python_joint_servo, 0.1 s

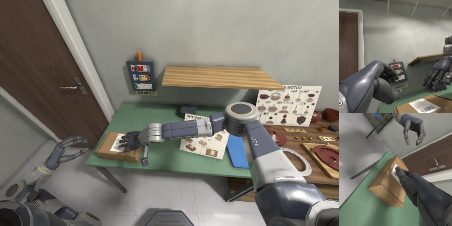R joints 1 84 -105 86 58 -40 12, 442 165 118, 31 -3 -95, 12 99 1, 28, tips 55 104 74, 28 141 100, 5 153 103, -18 145 97, -39 121 88. L joints 65 20 3 71 104 -103 -68, 406 408 186, 63 -69 -36, -47 2 -88, 27, tips 15 -26 124, 21 -68 125, 4 -68 126, -12 -68 121, -27 -71 109. Torso joints 584. Base. Head 0 43. Camera 117 3 671, 73 0 -68, 0 -100 0
right.servo_j([0.025, 1.461, -1.829, 1.508, 1.015, -0.693, 0.214])
right.gripper.move(0.028)
right.move_thumb(0.055, 0.104, 0.074)
right.move_index(0.028, 0.141, 0.100)
right.move_middle(0.005, 0.153, 0.103)
right.move_ring(-0.018, 0.145, 0.097)
right.move_little(-0.039, 0.121, 0.088)
left.servo_j([1.139, 0.347, 0.045, 1.231, 1.812, -1.798, -1.180])
left.gripper.move(0.027)
left.move_thumb(0.015, -0.026, 0.124)
left.move_index(0.021, -0.068, 0.125)
left.move_middle(0.004, -0.068, 0.126)
left.move_ring(-0.012, -0.068, 0.121)
left.move_little(-0.027, -0.071, 0.109)
torso.move(0.584)
base.move(0.000, 0.000, 0.000)
head.move(-0.001, 0.749)

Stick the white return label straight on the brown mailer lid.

right.servo_j([0.180, 1.544, -1.819, 1.682, 1.073, -0.719, 0.199])
right.move_thumb(0.056, 0.104, 0.074)
right.move_index(0.027, 0.143, 0.097)
right.move_middle(0.005, 0.153, 0.102)
right.move_little(-0.040, 0.123, 0.085)
left.servo_j([1.139, 0.349, 0.046, 1.232, 1.812, -1.797, -1.177])
left.move_ring(-0.013, -0.068, 0.121)
torso.move(0.582)
